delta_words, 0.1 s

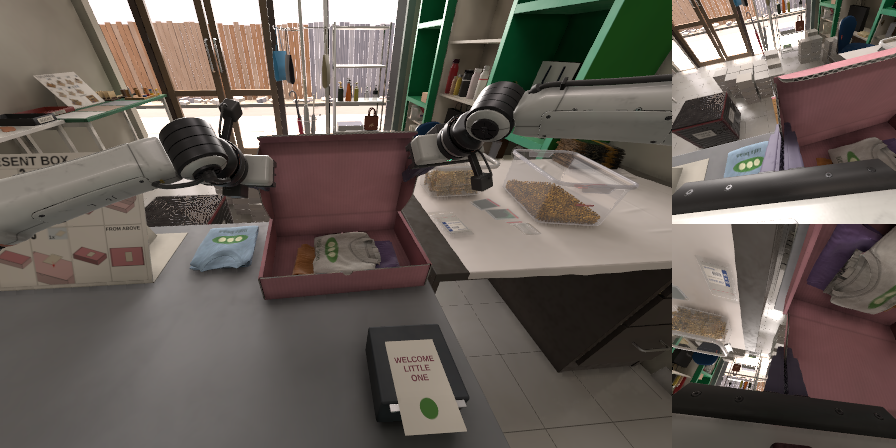R 180 253 550, -17 69 70, -97 1 -25, 2. L -170 259 509, 3 60 80, 100 1 -4, 2. Base. Head -6 36. Camera 1250, 0 59 81, 100 0 0

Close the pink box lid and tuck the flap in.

R left 3 down 1 near 6 cw 4 tipleft 1 open 1 L near 2 tipaway 1 ccw 5 tipright 1 open 1 B500500500
